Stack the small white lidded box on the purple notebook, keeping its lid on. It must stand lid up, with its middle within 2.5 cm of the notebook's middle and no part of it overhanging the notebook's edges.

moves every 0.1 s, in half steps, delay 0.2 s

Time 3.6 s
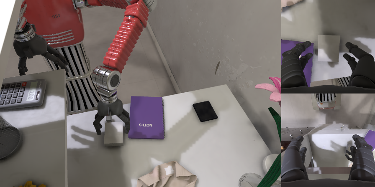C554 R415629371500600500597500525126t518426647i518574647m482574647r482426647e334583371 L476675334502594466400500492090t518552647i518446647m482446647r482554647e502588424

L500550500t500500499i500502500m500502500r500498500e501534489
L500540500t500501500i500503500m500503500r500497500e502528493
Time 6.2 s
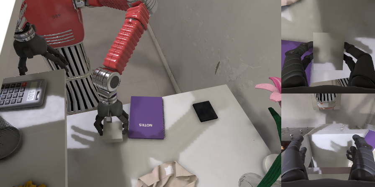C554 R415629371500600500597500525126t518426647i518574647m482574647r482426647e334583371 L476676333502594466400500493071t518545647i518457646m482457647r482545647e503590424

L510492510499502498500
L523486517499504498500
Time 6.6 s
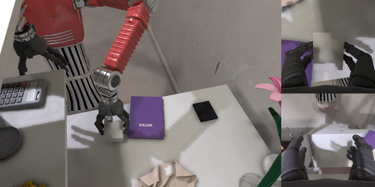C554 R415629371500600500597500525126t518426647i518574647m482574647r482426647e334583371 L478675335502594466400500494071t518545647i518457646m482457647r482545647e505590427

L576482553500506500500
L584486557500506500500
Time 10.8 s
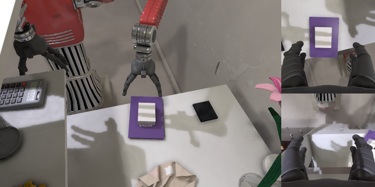C554 R415629371500600500597500525126t518426647i518574647m482574647r482426647e334583371 L506657368499594466400500502126t518574647i518426647m482426647r482574647e524586467

hold
hold
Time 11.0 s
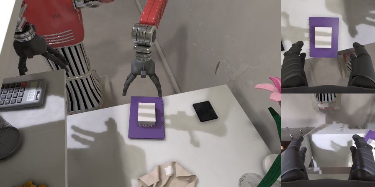C554 R415629371500600500597500525126t518426647i518574647m482574647r482426647e334583371 L505657368499594466400500502126t518574647i518426647m482426647r482574647e524586467

hold
hold
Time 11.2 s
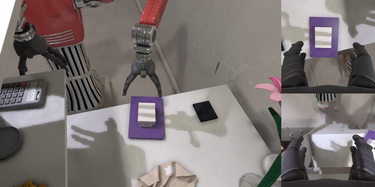C554 R415629371500600500597500525126t518426647i518574647m482574647r482426647e334583371 L505657368499594466400500502126t518574647i518426647m482426647r482574647e524586467

hold
hold
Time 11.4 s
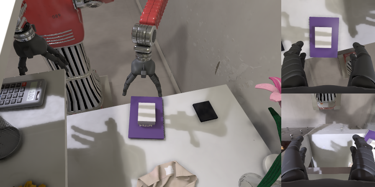C554 R415629371500600500597500525126t518426647i518574647m482574647r482426647e334583371 L505657368499594466400500502126t518574647i518426647m482426647r482574647e524586467

hold
hold
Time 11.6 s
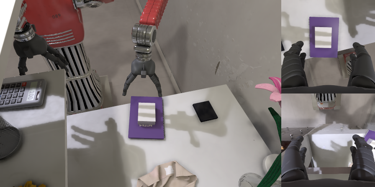C554 R415629371500600500597500525126t518426647i518574647m482574647r482426647e334583371 L505657368499594466400500502126t518574647i518426647m482426647r482574647e524586467

hold
hold
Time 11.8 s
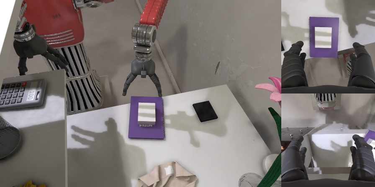C554 R415629371500600500597500525126t518426647i518574647m482574647r482426647e334583371 L505657368499594466400500502126t518574647i518426647m482426647r482574647e524586467

done
